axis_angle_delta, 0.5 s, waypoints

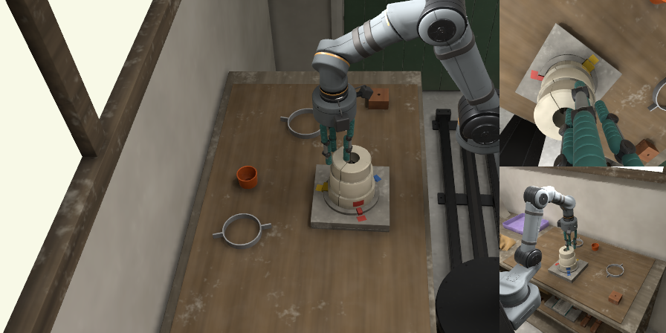R 543 17 187, -1 1 -100, 98 -22 -1, 36. Base. Camera 493 1037 1290, 18 -65 -74, -98 -13 -12

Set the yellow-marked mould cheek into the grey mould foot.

position: -0.1 -0.1 -0.1; rotation: 0.82 -0.57 0.09 0.5; gripper: 5.1
base: 0.0 0.0 0.0
